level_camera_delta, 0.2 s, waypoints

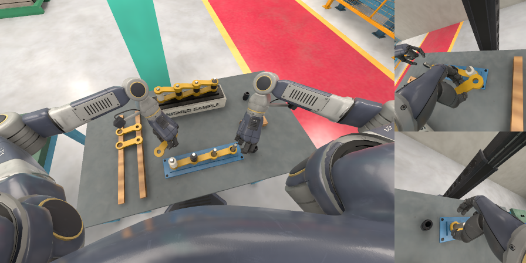R 198 536 231, 0 100 0, -28 0 -96, 48, tips 15 15 124, 24 78 126, 6 78 126, -10 40 66, -21 40 59. L -128 539 234, -12 99 -3, -83 -8 56, 21, tips 16 -29 124, 23 -66 125, 7 -66 125, -10 -43 56, -22 -42 51. Base. Head -9 62. Camera 660, 0 88 47, 100 0 0

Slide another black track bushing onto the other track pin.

R549515509500500499499t500500500i500500500m500500500r500500500l500500500 L536491473492541505485t503468486i498517494m499517493r500500500l501500500 B500500500
